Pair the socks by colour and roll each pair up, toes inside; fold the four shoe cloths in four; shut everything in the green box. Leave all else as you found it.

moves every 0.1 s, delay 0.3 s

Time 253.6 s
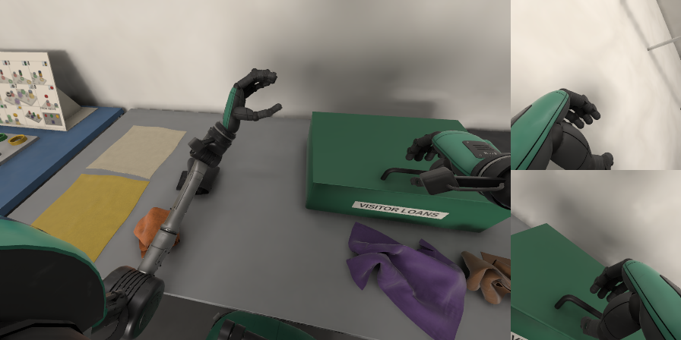C548 R581572314508591540517460590036t515522625i521572625m504572625r487573622l472575609e628541207 L509548353597478501517573434052t515487624i521420625m504420625r488420621l472417609e441600263 E519540

Le486497504
Le480495506
L499501500e478493507
Le479492507
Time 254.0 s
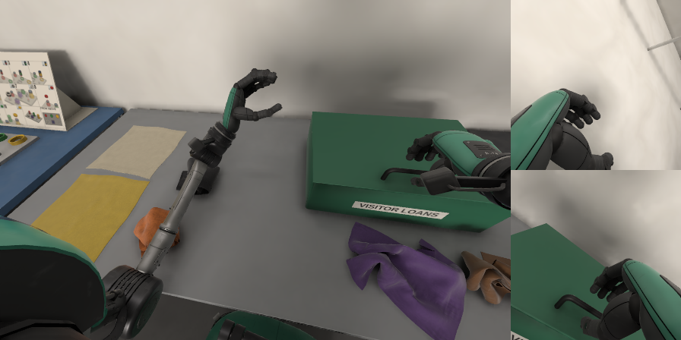C548 R581572314508591540517460590036t515522625i521572625m504572625r487573622l472575609e628541207 L509548353597478501517573434052t515487624i521420625m504420625r488420621l472417609e438599263 E519540

Le483492506
hold
hold
hold
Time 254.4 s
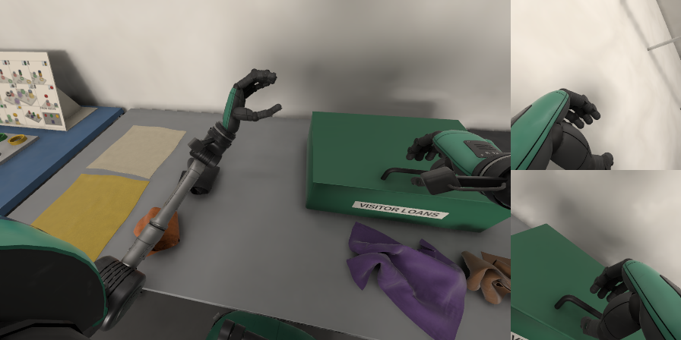C548 R581572314508591540517459590036t515522625i521572625m504572625r487573622l472575609e628541207 L509548353597477501518573434052t515487624i521420625m504420625r488420621l472417609e430596267 E519540

R501503502t500503499i500499500r500498500l500499500
R501507503t500508499i500497500m500498500r500497500l500498500
R500509504t500502500i500499500m500499500l500498500
R500508503t501509498i500495499m500497499
R500505502t500497500i500499500m500499500
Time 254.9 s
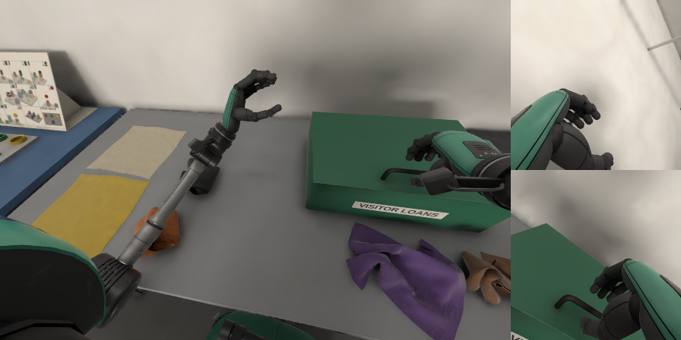C548 R581572315508591540517459590035t515522624i521572625m504572625r487573622l472575609e628541207 L509548353597477501518573434052t515487624i521420625m504420625r488420621l472417609e430596267 E519540

hold
Ri500502501
Rt500500501i500499500m500498500r500498500l500498500
Rt500503500m500499500l500497500
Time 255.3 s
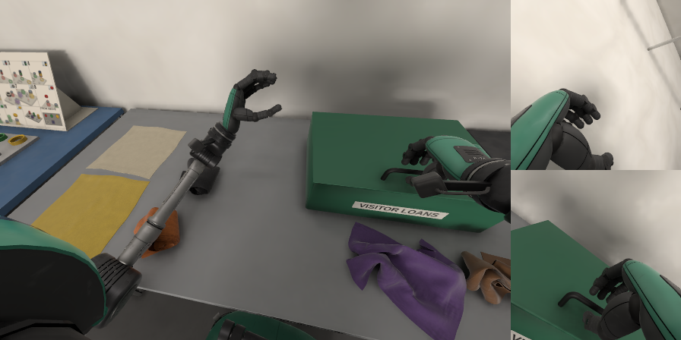C548 R581576316508591540517460590026t515528623i521568625m504570625r487570622l472573609e628542208 L509548353597477501518573434052t515487624i521420625m504420625r488420621l472417609e430596267 E519540

Rt501515496i500492498m500496499
Rt500503500i500499500m500499500
Rt501510498i500495499m500497499r500497500l500497500
Rt499494502i500502501m500499501
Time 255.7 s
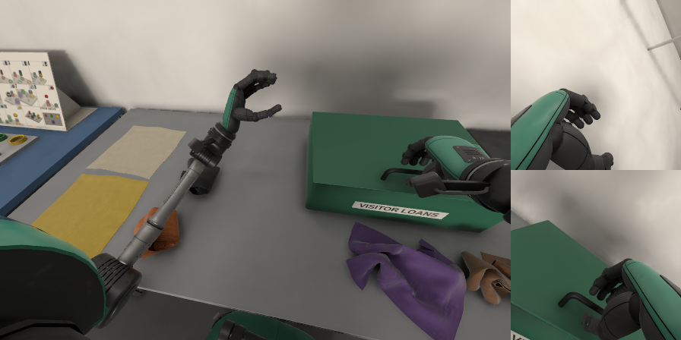C548 R581576316508591540517460590023t515529623i521567625m504568625r487568622l472570609e628542208 L509548353597477501518573434052t515487624i521420625m504420625r488420621l472417609e430596267 E519540

Rt500502500i500498500m500499500
Rt501513496i500493498m500496499
Rt500500501i500497500m500496500r500497500l501497500
Rt500501500m500499500
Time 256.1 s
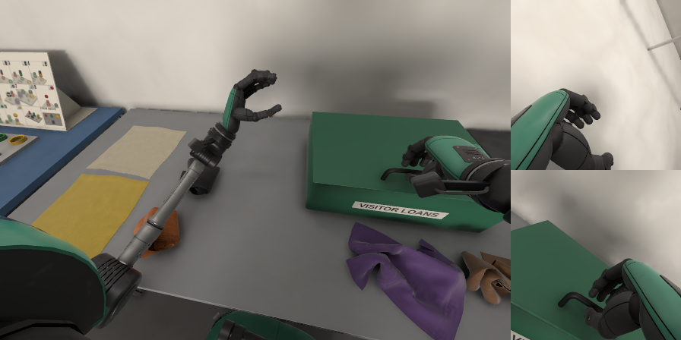C548 R581576316508591540517460590018t515533623i521565625m504566625r487566622l472568609e628542208 L509548353597477501518573434052t515487624i521420625m504420625r488420621l472417609e430596267 E519540

Rt501509496i500497499m500498499r500496500l500496500
Rt502523491i499488496m500494498r500499500l500499500
R500500500t502516494i500491497m500495499r500496500l500496500
Rt503522490i500489496m500494498
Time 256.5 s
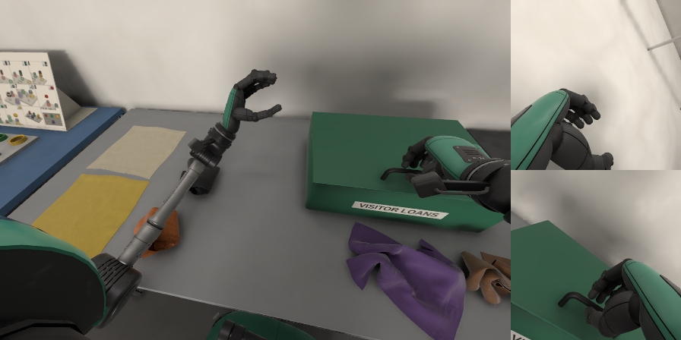C548 R581575316508591540517459590011t516536623i521561625m504563625r487563622l473565609e628542208 L509548353597477501518573434052t515487624i521420625m504420625r488420621l472417609e430596267 E519540

Rt503519491m500497499 L500500500
Rt502515494i499490497r500498500l500498500
Rt501510497i499493498m500499500
Rt500504499i499496499m500500501
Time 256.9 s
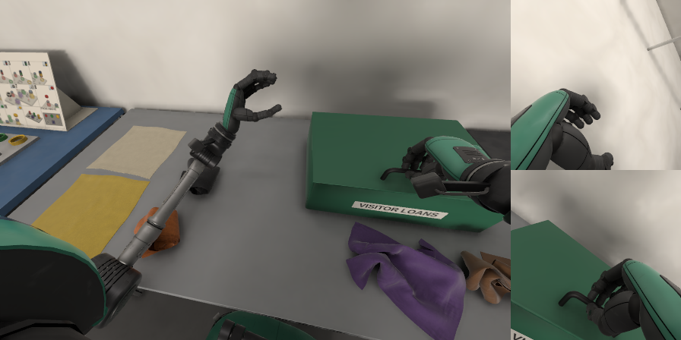C548 R581576316508591540517460590002t516541621i521558624m504559623r487559622l473561609e628542208 L509548353597477501518573434052t515487624i521420625m504420625r488420621l472417609e430596267 E519540

Rt500499500i500499500m500502501
hold
Ri500501500
Rt500503500i500499500m500499500r500498500l500498500
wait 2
Rr500498499
Ri500498499
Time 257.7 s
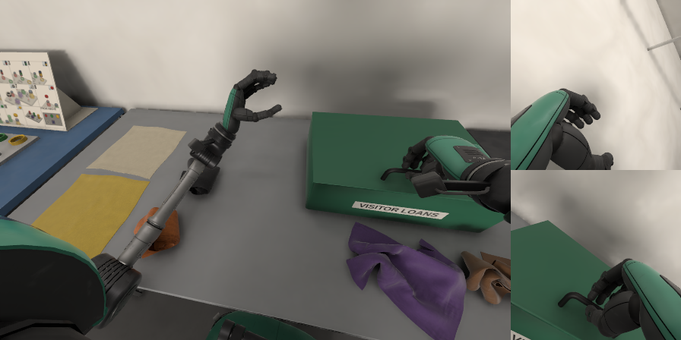C548 R581575316508591540517459590007t516538623i521559624m504561625r487558622l472559610e628542208 L509548353597477501518573434052t515487624i521420625m504420625r488420621l472417609e430596267 E519540

Rt500504499m500499500
Ri500498500
R501498501499500500500
R501494502497500500500
R501489503496500501500m500499500l500499500
R501485504495500501500i500498499
R501482505494500501500t500503499m500499500l500499500 L500500500
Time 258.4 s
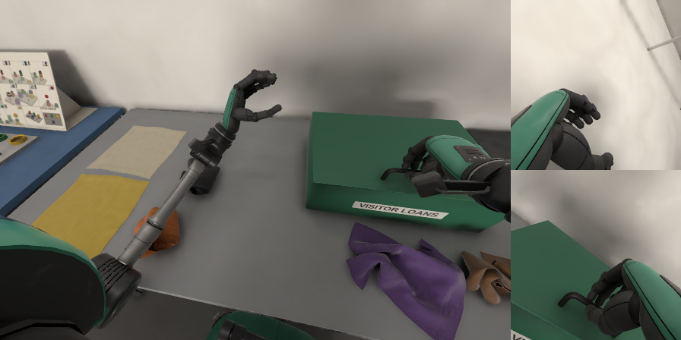C548 R581575316508592539517460590005t516538623i521558625m504559625r487556622l472558609e628542208 L509548353597477501518573434052t515487624i521420625m504420625r488420621l472417609e430596267 E519540

R501480506493500502500t500503499i500498499m500499500r501499500l500499500
R501479507492500502500t499496502i500502501m500499501r500498500l500497500
R501479507491500501500t500498503i500500502m500497501r500496500l500496500
R501483506493500501500t500499502i500499501m500496500
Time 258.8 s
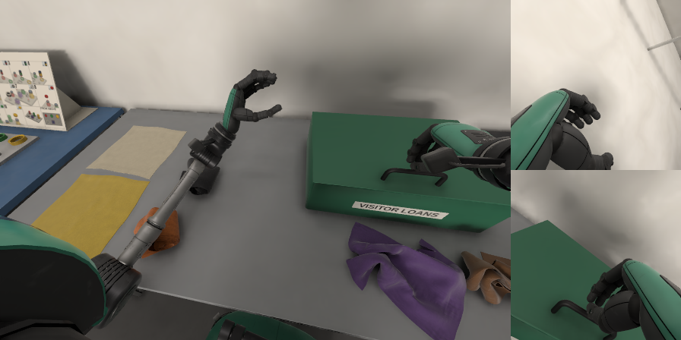C548 R581568318506595531517468593000t516542622i521555624m504558624r487555621l472557609e628541213 L509548353597477501518573434052t515487624i521420625m504420625r488420621l472417609e430596267 E519540

Rt500503500i500496500m500495500
R500498500i500495500m500497500
Rt502516494i499492497m500497498
Rt504530486i499485493m500493496
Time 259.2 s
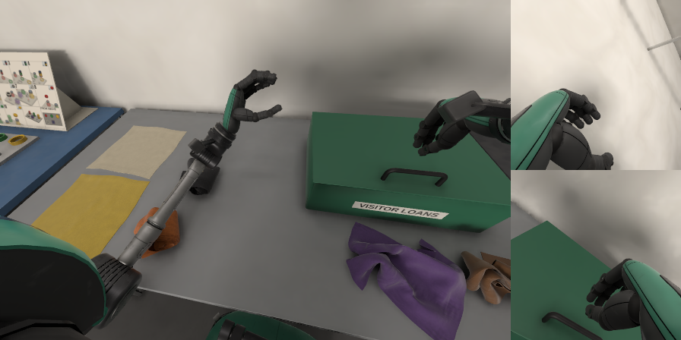C548 R582561320504598521518479596000t515540625i521555625m504554625r487551621l472553610e627539220 L509548353597477501518573434052t515487624i521420625m504420625r488420621l472417609e430596266 E519540

Rt505534482i499482491m500492496
R500501499t504528485i499483492m501493497l500501500
R500505497501500500500t503512493i499491496m501498499r500502500l500503500
R499508495502500500500t502494500i503499499m500504500r500506500l500505500
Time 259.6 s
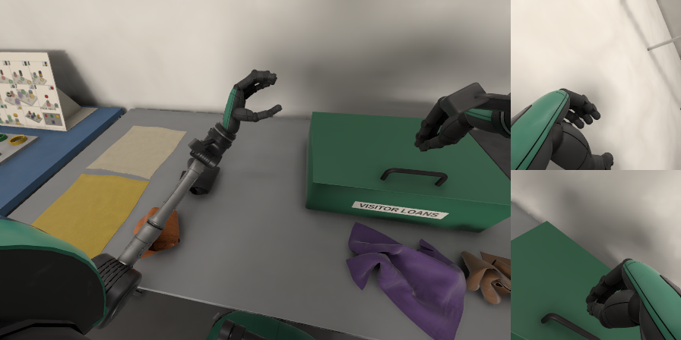C548 R582561320504598521518479596000t515546623i521553625m504552624r487551621l472553609e627540220 L509548353597477501518573434052t515487624i521420625m504420625r488420621l472417609e430596267 E519540

R500509494503500499500t501484502i504505501m499508501r500509500l500508500
R500509494t500487502i502505501m499506501r500505500l500505500
R500509495502500500500t500487502i501508501m500508501r500506500l500507500
R499509495503500500500t500494500i501504500m500504500
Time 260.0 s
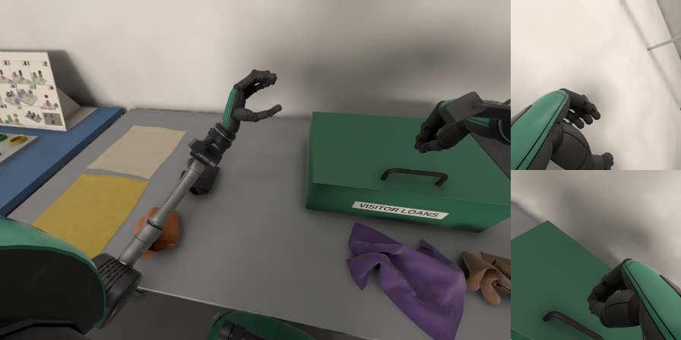C548 R582563319504597522518478596000t514547622i520555626m504553625r487553621l472555609e627540218 L509548353597477501518573434052t515487624i521420625m504420625r488420621l472417609e430596267 E519540

R499509495t501494500i500505499m500506500r500506500l500506500
R500509494502500499500m500503500
R500509495502500499500t500495500i499505500m500505500r500505500l500505500
R500509496502500500500
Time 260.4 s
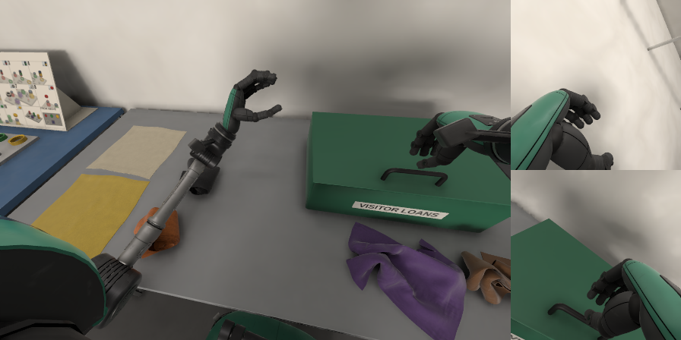C548 R581567317505596526518474595016t514532624i522562626m504562626r487561621l472563609e628540214 L509548353597477501518573434052t515487624i521420625m504420625r488420621l472417609e430596267 E519540

R500508499t500498501i500502500
R500508501
R500508503
R500508503
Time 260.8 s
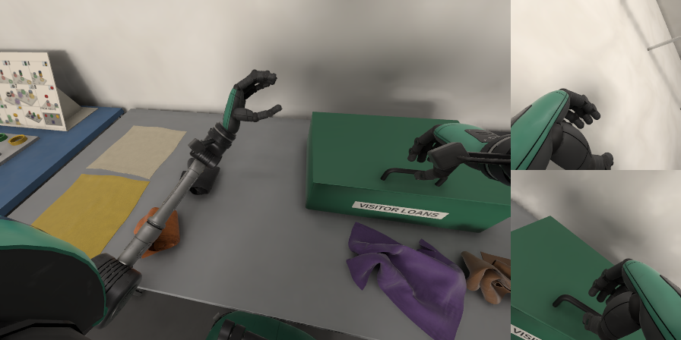C548 R581571315505596529517471594026t515527624i521567626m503567626r487567621l472569609e628541210 L509548353597477501518573434052t515487624i521420625m504420625r488420621l472417609e430596267 E519540

R500509502
R501509502
R501508503
R500506502
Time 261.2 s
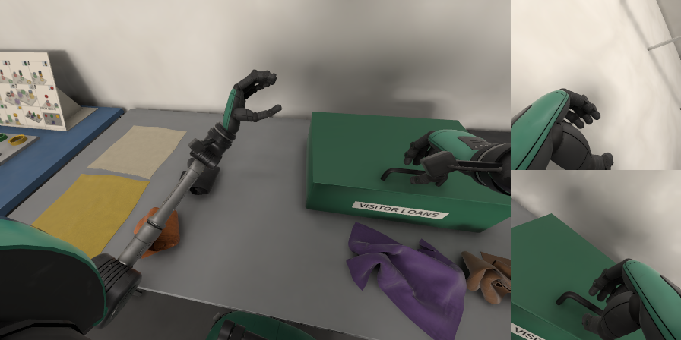C548 R582574316505596529518470594027t515526625i521568626m503568626r487568621l472570609e628542211 L509548353597477501518573434052t515487624i521420625m504420625r488420621l472417609e430596267 E519540

R500503501
hold
hold
Rt500503500i500497500m501497500r500498500l500498500
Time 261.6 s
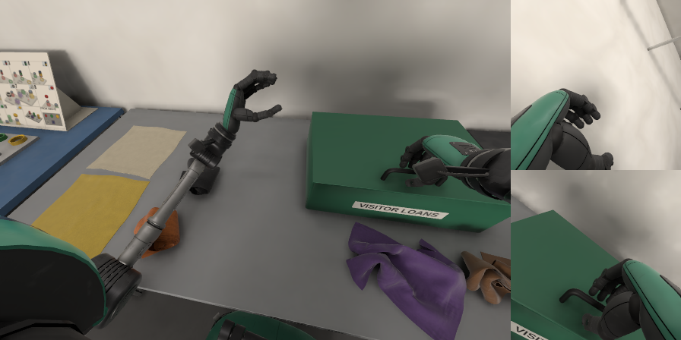C548 R582578317505596529518471594027t515526625i521568626m503568626r487568621l472570609e628543211 L509548353597477501518573434052t515487624i521420625m504420625r488420621l472417609e430596267 E519540

Rt501507498i500497499m501498499
Rt500503500i500498500m500498500r500499500
Rt500503499i500498499r500497500l501496500
Rt501514496i499492498m500496499
Rt500501500i500497500m500497500
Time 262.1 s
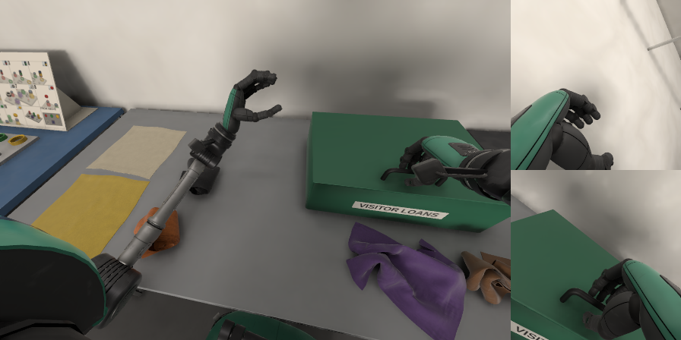C548 R582578317505596529518471594019t515531624i521565625m504566625r487566621l472568609e628544211 L509548353597477501518573434052t515487624i521420625m504420625r488420621l472417609e430596267 E519540

Rt501509497i500496499m500497499
Rt502517493i500492497m500495498r500496500l500497500
Rt503522491i499489496m500493497r500497500
Rt503523489i499489496m500493497r500496500l500496500
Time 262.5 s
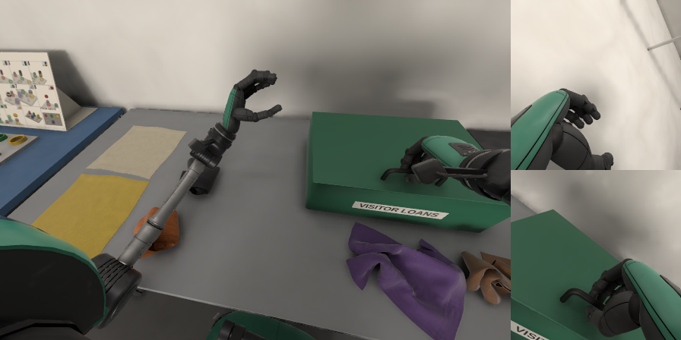C548 R582578317505596529518471594010t515537623i521560624m504563625r487563621l473564609e628544211 L509548353597477501518573434052t515487624i521420625m504420625r488420621l472417609e430596267 E519540

Rt503524487i499488495m500495498
Rt503523488
Rt503524488i500486495m501495499r500497500l500497499
hold
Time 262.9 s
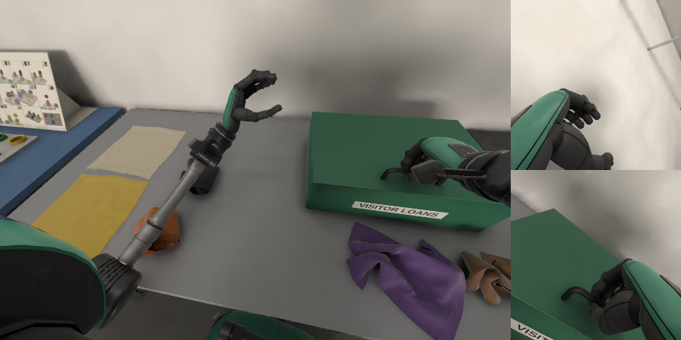C548 R582579316505596529518471594000t516544620i520556623m504557623r487559621l473560610e628544211 L509548353597477501518573434052t515487624i521420625m504420625r488420621l472417609e430596267 E519540

Rt503525487i499486494m501494498r501495498
Ri498485494m500494498r501494498
Rt503526486r501495498
Rt504526486r500496499
Rt504527486i501485493m500495498
hold
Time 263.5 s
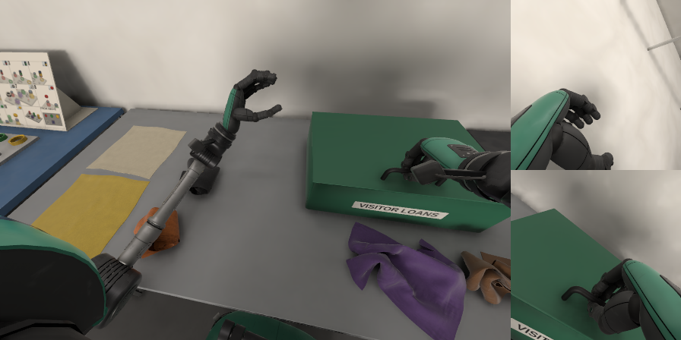C548 R582579316505596529517471594000t515544621i519555623m504554623r488557621l472559609e628544211 L509548353597477501518573434052t515487624i521420625m504420625r488420621l472417609e430596267 E519540

Ri500484493r501496498
Rt504528485
Rm500495498
Rt503528485
hold
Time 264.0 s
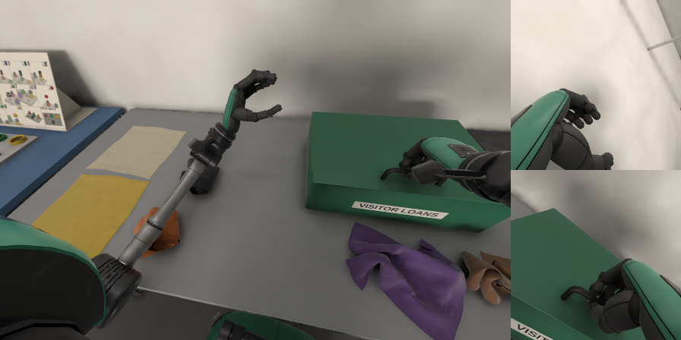C548 R582579316505596529517471594000t516544621i524554624m504554623r488556621l473559609e627544211 L509548353597478501518573434052t515487624i521420625m504420625r488420621l472417609e430596267 E519540

R499495501
R499493501500500500500
R499492501499500500500
R499491501
R499493501t503529484i495483492r500497499l501499500
Rt504527485m501496498l501498500
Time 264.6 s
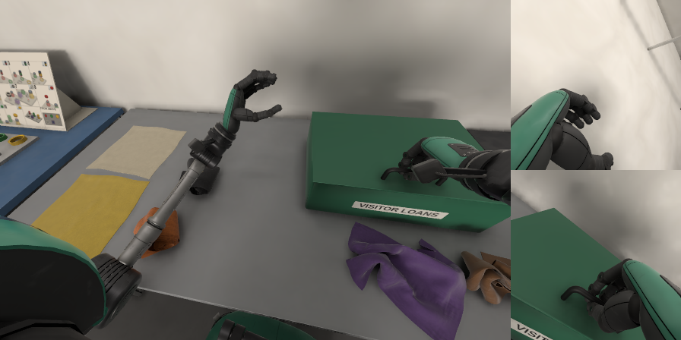C548 R582578316505596528517472594000t516544622i525553624m504553623r488556621l473559609e627544211 L509548353597478501518573434052t515487624i521420625m504420625r488420621l472417609e430596267 E519540

hold
Rl501497499
Ri496482491
R500497501
R500496501499501501500
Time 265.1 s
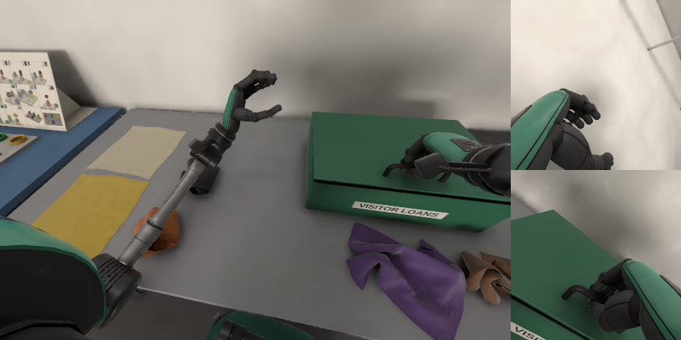C548 R582577317505596528517472594000t516546621i523553624m504552623r487556621l473560609e628543212 L509548353597477501518573434052t515487624i521420625m504420625r488420621l472417609e430596267 E519540

R500495501
R500495501499500500500
R499496501499500500500
hold
hold
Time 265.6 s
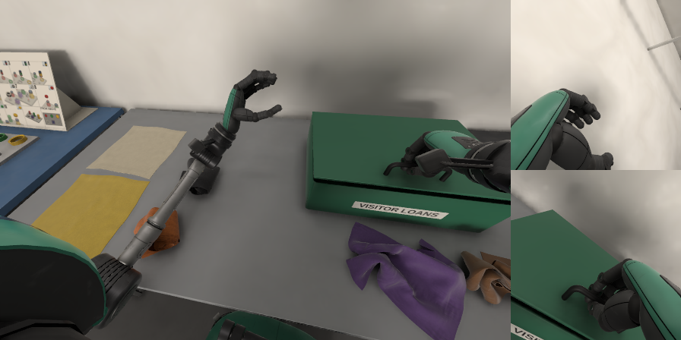C548 R582576317505596527518473595000t516546621i524553624m505551623r488556621l473560609e628543213 L509548353597477501518573434052t515487624i521420625m504420625r488420621l472417609e430596267 E519540

Rt505527485i495481491r501497499l501498500
hold
R500495501
R500491502499500501500
R500486503498500501500
R501483504497500500500
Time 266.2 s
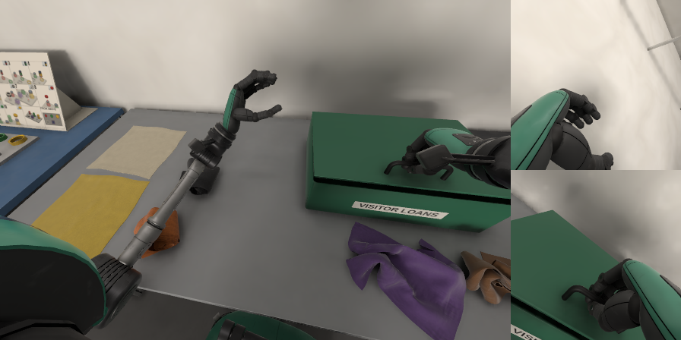C548 R582575317505596526518474595000t516546621i523553624m505552623r488556621l473560609e627543213 L509548353597477501518573434052t515487624i521420625m504420625r488420621l472417609e430596267 E519540

R501481505497500500500
R501479507496501501500
R502477509495501501500t506527485i497480490l502497499e498492518
R502475510495500501500
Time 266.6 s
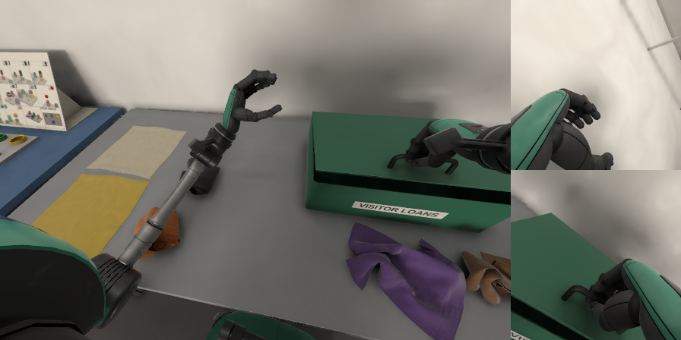C548 R582569318505597522517477596000t516546621i523553624m505552623r488555621l473560609e627542217 L509548353597477501518573434052t515487624i521420625m504420625r488420621l472417609e430596267 E519540

R502474512495500501500i498484492l501497499
R503475513495501501500m500495498r500498499l501498499
R503475514495501501500
R504476515494501501500t505527485
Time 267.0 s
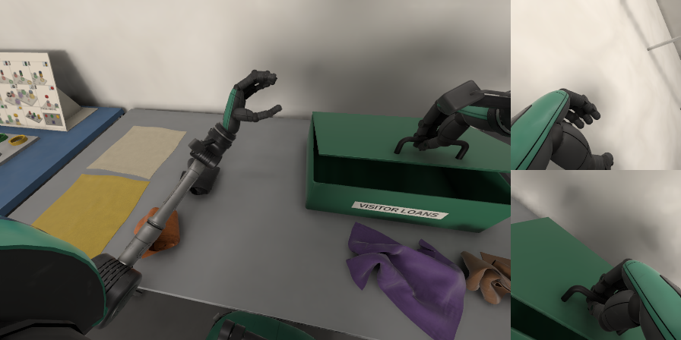C548 R583561321504599516518483597000t515546621i521553624m505551623r488555621l474560609e627540223 L509548353597477501518573434052t515487624i521420625m504420625r488420621l472417609e430596267 E519540

R504477516494500502500l502499500
R504478516495500501500r500499500
R504479517495501501500
R505479518495501501500
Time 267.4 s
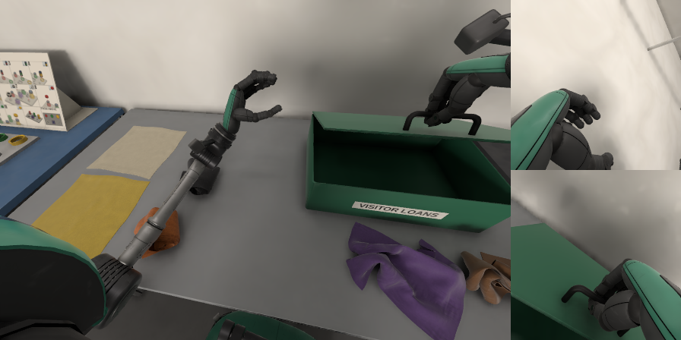C548 R584551327502600508518492598000t515547621i517554624m504551623r488555621l473561609e624537233 L509549353597477501518573434052t515487624i521420625m504420625r488420621l472417609e430596267 E519540

R505480520495501501500
R505482520495501501500r500498499
R504484519495500501500l500498499
R504486518496500501500
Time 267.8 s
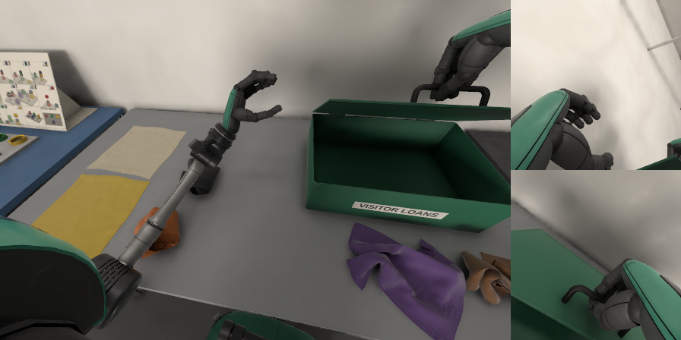C548 R585541333500600500518500598000t514547621i517554624m504551623r488555621l474562609e619532243 L509549353597477501518573434052t515487624i521420625m504420625r488420621l472417609e430596267 E519540

R504487517496501501500i503482492r500499500
R504489516496501500500
R504491515497500500500
R503492512498500500500
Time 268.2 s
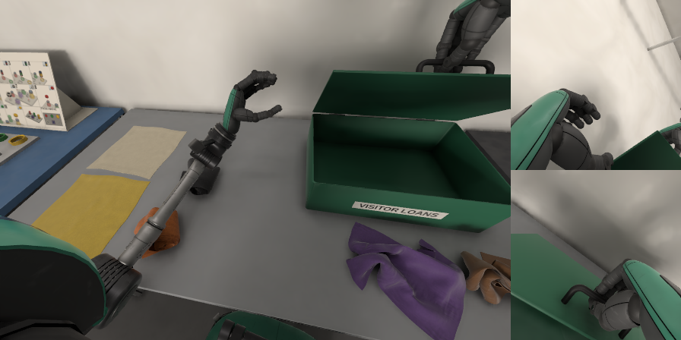C548 R586534341498600492518508598000t514547621i517554624m504551623r488555621l474562609e612527253 L509549353597477501518573434052t515487624i521420625m504420625r488420621l472417609e430596267 E519540

R502496507r500497499l500499500
hold
R501500501m501495497
Rr500497499
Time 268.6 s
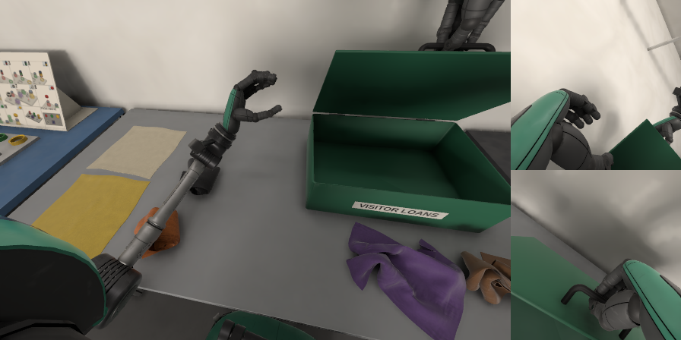C548 R587530347498599487518514597000t514548621i516555625m504551623r488554621l474562609e605521260 L509549353597477501518573434052t515487624i521420625m504420625r488420621l472417609e430596267 E519540

L501499500t500499500r500501500l500501500
R501500500t505526485 L509496501498498502500m500501500
Rr501497499 L519491501496497504500t500498500i500502500m500502500r500502500l500501500e507502502
L527487502494495506500t500496500m500501500l500502500e509501505
L531485503493494508500t500499500m500501500l500501500e506497511
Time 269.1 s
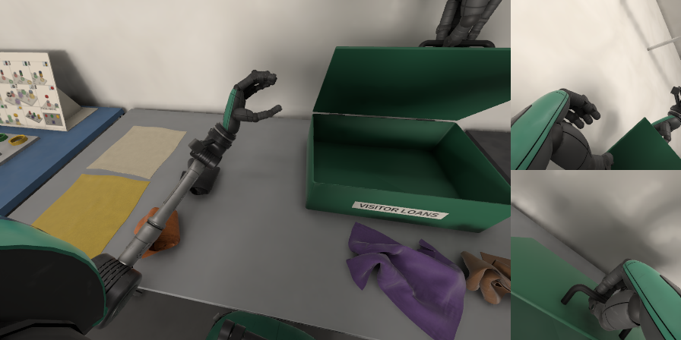C548 R588530348498599487518513597000t515548621i517555625m505551623r487553621l473562609e605521260 L510548353597478501518573434051t515486624i521420625m504420625r488420621l472418609e430596267 E519540

L533483503493494508500t500498500i500501500m500501500r500502500l500503500e501492519
L532483503493494508500t500492499i500504499m500503499r500503500l500503500e493485527
Rl499499500 L529485503494494508500t500498500i500503500m500504500
L523488502495494506500t500495500i500503500m500502500
